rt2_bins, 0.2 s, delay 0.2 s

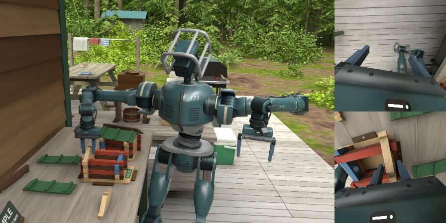R 351 -397 130, 0 0 -100, 24 -97 0, 38. L 362 357 238, 0 0 -100, 0 -100 0, 110. Base. Camera 1470 300 722, -92 -26 -29, -28 96 4

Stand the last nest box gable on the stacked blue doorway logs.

0 138 137 145 129 131 128 167 128 128 128 128 128 128 0 128 128 128
